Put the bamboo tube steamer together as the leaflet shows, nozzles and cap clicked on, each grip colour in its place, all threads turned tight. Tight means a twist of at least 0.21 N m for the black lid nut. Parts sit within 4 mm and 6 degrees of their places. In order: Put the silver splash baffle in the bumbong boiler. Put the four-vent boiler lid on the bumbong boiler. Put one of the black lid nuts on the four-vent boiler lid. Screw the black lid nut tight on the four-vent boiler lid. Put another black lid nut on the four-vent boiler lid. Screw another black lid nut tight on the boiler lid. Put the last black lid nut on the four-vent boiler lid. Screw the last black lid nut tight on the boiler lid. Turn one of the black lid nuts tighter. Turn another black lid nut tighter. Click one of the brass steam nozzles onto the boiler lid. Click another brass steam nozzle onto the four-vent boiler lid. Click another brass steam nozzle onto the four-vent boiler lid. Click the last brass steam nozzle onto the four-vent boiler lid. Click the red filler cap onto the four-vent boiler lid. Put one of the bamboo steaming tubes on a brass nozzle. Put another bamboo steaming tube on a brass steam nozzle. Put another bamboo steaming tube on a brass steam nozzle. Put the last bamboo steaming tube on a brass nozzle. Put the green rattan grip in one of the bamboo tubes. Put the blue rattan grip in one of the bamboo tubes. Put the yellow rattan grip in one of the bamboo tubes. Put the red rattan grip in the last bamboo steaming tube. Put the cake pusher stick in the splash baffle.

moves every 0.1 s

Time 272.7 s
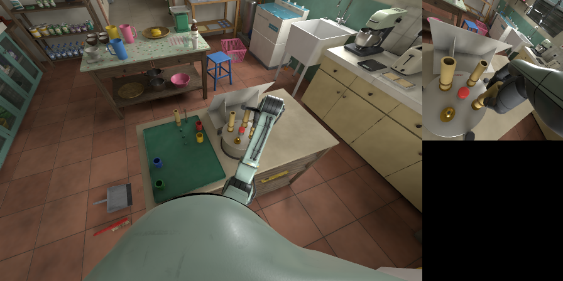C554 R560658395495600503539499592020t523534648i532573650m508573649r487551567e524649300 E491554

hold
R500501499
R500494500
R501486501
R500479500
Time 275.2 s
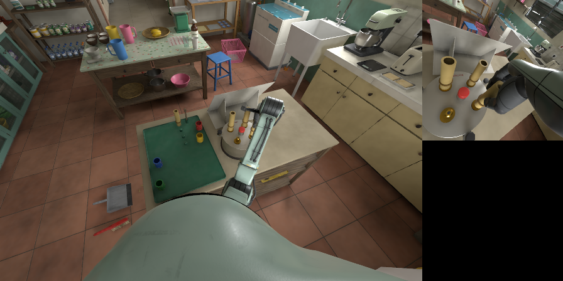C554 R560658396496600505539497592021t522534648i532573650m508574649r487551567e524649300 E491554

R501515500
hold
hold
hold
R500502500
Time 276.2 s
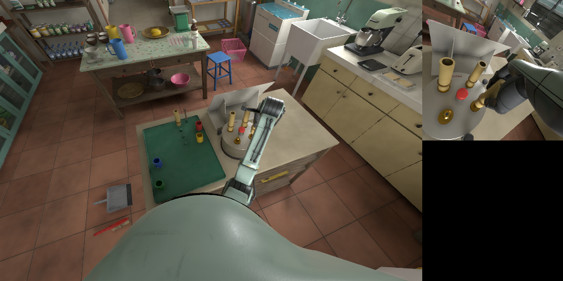C554 R561657395496600506539496592021t521534648i532574650m508574649r487551567e524649299 E491554

hold
hold
hold
hold
R500500500
R500502500500500499500
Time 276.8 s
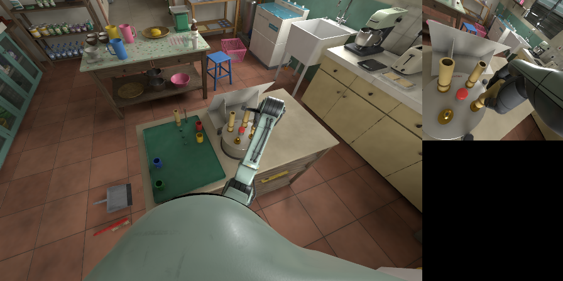C554 R561657395496600506539496592021t521534648i532574650m508574649r487551567e524649298 E491554

R500504500
R499505500501500499500
R500505500
R500505500t503529490
R500505500
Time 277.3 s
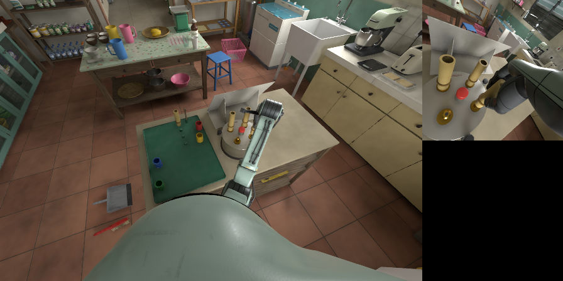C554 R561659396498600507539494592021t521534648i532574650m508574649r487551567e523651297 E491554

R500505500
R500505500
R500505500
R500506500
R500506499
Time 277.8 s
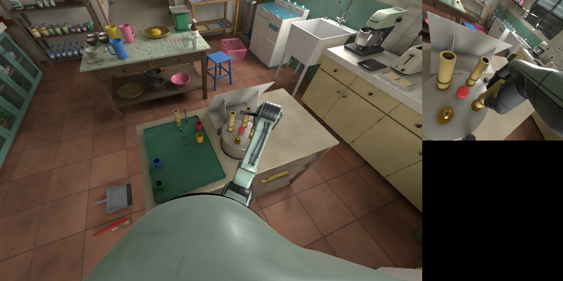C554 R561662396498600507539494592021t521534648i532574650m508574649r487551567e522651296 E491554

R500506499
R500505500
R499505500
R499506500
R500506500
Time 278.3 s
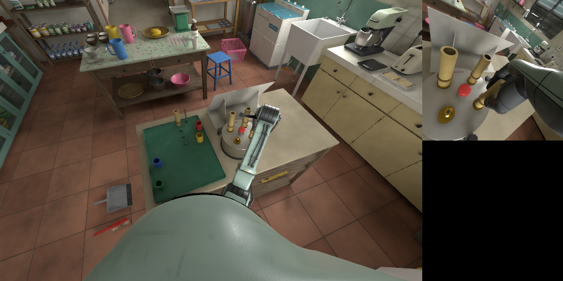C554 R561666395498600507539494592021t521534648i532574650m508574649r487551567e521652294 E491554

R500505500
R500503500
R500502500
hold
hold
Rt502515496i498492497m500493497
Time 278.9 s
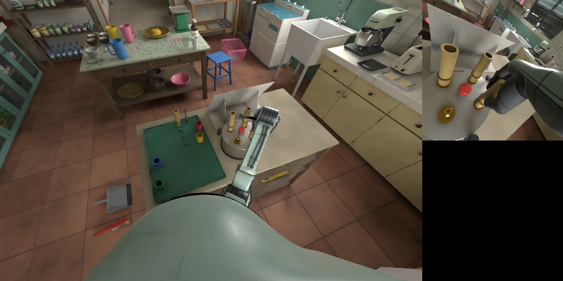C554 R561667396498600507539494592021t521534648i532574650m508574649r487551567e521653294 E491554

Rt499500500i500499500m500499500
Rt500499500i500501500m500501500
hold
Rt500500499i500501500m500501500
Ri500501500m500501500
Rt500496500i500505500m500505500r500500501
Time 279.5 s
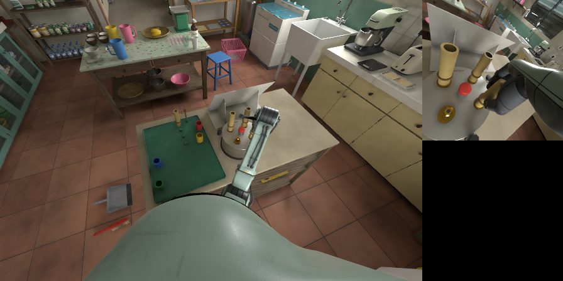C554 R561667395498600507539494592026t521531648i532576651m508576649r487551567e521653294 E491554

Rt499495500i499509499m500508500r500498506
Rt499496500i499506499m500506500r500499506
Rt499500500r500499506
Rt499503500i500499500r500499506
Ri500499500r500499506
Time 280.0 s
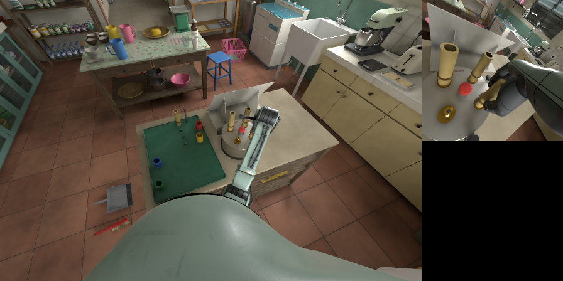C554 R561667395498600507539494592036t520528648i531583650m508583649r487549575e521653294 E491554

Rr500499504
hold
hold
R499489500t500495500i500505500m500505500
R498477501t500492500i500508500m500508500
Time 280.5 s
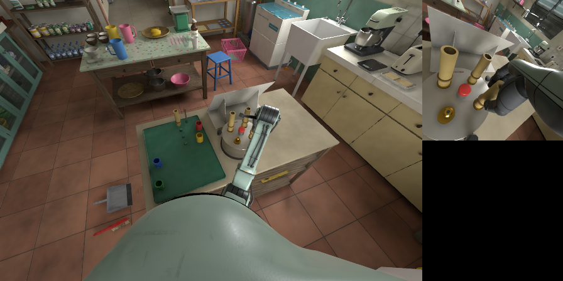C554 R560664396498600507539494592039t520527648i531585650m508585649r487548579e521653294 E491554

R491467504500499499500t500492500i500508500m500508500
R483462507500497499500
R471465512500495500500
R460474517499493500500
R454485519499493500500
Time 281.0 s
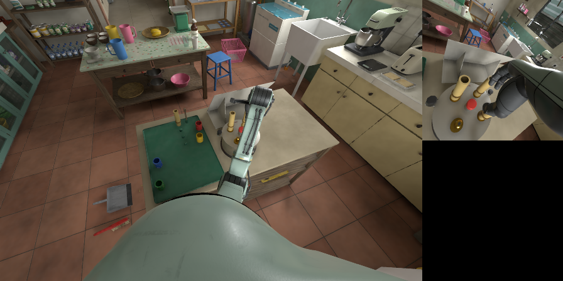C554 R546647402498600507531494595051t520521648i531591650m508592649r487548579e520647304 E491554

R451493520500493500500
R451501520500493500500
R451505521500493500500
R452508521500493500500
R452510520501493500500
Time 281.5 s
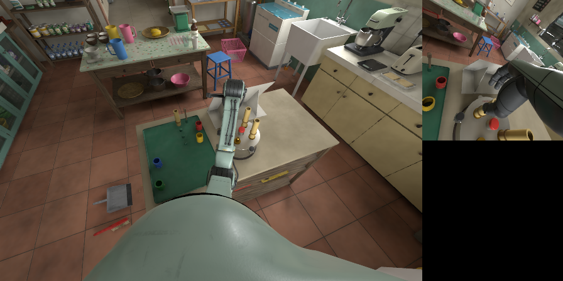C554 R519649413498600506518494598051t520521648i531591650m508592649r487548579e509644310 E491554

R452513519501492500500
R453514519501492500500
R453514520501493500500
R453514520501493500500
R453514520501493499500
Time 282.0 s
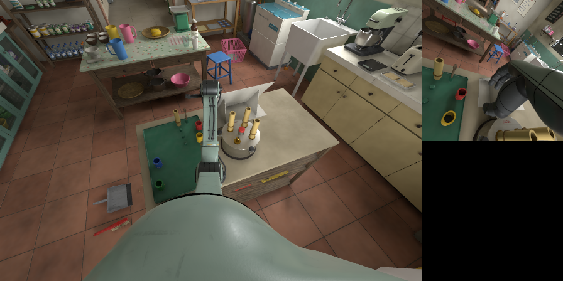C554 R492657424498600506504494600051t520521648i531591650m508592649r487548579e498642314 E491554

R453514519501493500500
R453514519501493500500
R453514520501493500500
R453514520501493500500
R453514520501493500500
